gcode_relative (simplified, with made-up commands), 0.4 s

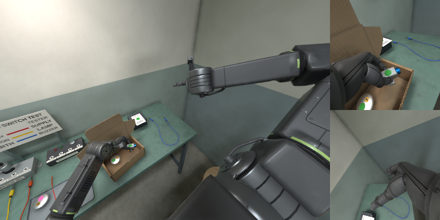R 442 -411 1261, 88 3 -47, -12 -95 -29, 81, tips 13 -10 103, 18 89 104, 3 90 105, -11 90 102, -24 88 86. L 533 -112 929, -19 -41 -89, -91 42 0, 9, tips 14 -24 105, 14 -54 105, 5 -38 53, -9 -36 47, -18 -35 43. Base. Camera 121 -54 1503, 61 -47 -64, -61 -79 0

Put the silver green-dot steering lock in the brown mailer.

T2 G91 G1 X-0.1 Y0.0 Z-53.5 A0.0 B0.0 C0.0 S0.0
